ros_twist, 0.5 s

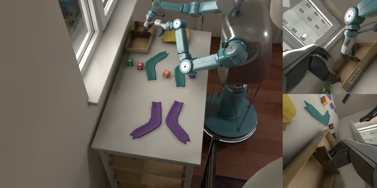R 708 -217 66, 46 3 -88, 6 100 7, 5, tips 15 37 124, 21 56 126, 4 58 125. L 600 -105 180, 45 -15 -88, -83 27 -48, 72, tips 15 -3 124, 21 -90 125, 4 -90 125. Base. Camera 309 1461 1423, 17 -62 -77, -98 -19 -6

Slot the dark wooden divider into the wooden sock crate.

right_twist: {linear: {x: 0.001, y: 0.000, z: -0.026}, angular: {x: 0.00, y: 0.04, z: 0.00}}
right_gripper: {position: 0.000}
right_thumb: {thumb_x: 0.003, thumb_y: 0.001, thumb_z: 0.000}
right_index: {index_x: 0.000, index_y: 0.000, index_z: 0.000}
right_middle: {middle_x: 0.000, middle_y: 0.000, middle_z: 0.000}
left_twist: {linear: {x: 0.000, y: 0.000, z: 0.000}, angular: {x: 0.00, y: 0.00, z: 0.00}}
left_gripper: {position: 0.072}
left_thumb: {thumb_x: 0.000, thumb_y: 0.000, thumb_z: 0.000}
left_index: {index_x: 0.000, index_y: 0.000, index_z: 0.000}
left_middle: {middle_x: 0.000, middle_y: 0.000, middle_z: 0.000}
cmd_vel: {linear: {x: 0.000, y: 0.000}, angular: {z: 0.000}}
